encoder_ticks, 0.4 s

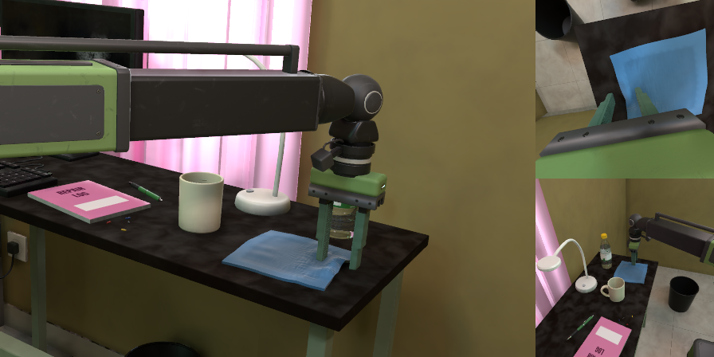R joints 27 257 0 -90 -30, 742 -349 27, -1 0 -100, -6 100 0, 45. Torso joints 483. Camera -153 -705 419, 84 47 -27, 50 -86 8
2352,257,2047,1019,1703,45,483

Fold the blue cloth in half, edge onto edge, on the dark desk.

2338,257,2047,1028,1712,45,483
